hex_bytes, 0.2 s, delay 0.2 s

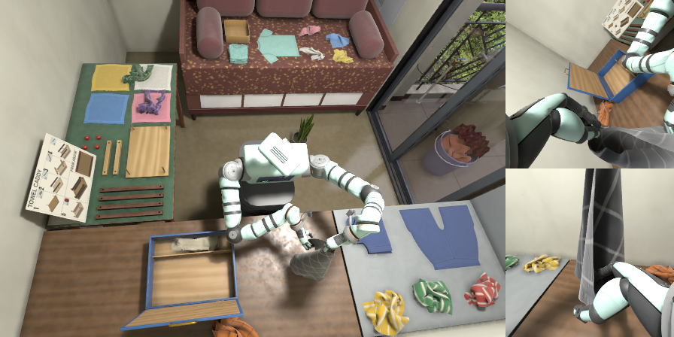R 422 1370 308, 70 71 -5, -7 0 -100, 30, tips 13 17 104, 18 61 105, 3 60 105. L 404 1102 221, 2 98 -17, 93 4 35, 0, tips 12 -33 105, 20 -42 105, 4 -44 106. Base. Camera 1580, 8 89 45, 100 -9 0

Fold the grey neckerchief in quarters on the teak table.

800800800800800800CA87F48278018007D78008007D78008017FC7FF800800800FFF800800800800800800800800800800800800
